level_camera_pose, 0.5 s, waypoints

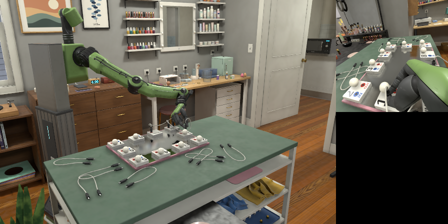R 83 510 1404, 42 74 -52, -79 2 -61, 1, tips 14 35 124, 16 57 125, 7 44 66, -10 42 59. Base. Camera 1415, -1 29 96, 100 2 0
R521627601542574448421502439001t500500500i500500500m500500500r500500500 B500500500

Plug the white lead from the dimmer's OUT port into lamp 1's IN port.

R521629601543574448421502438000t501506498i501494498
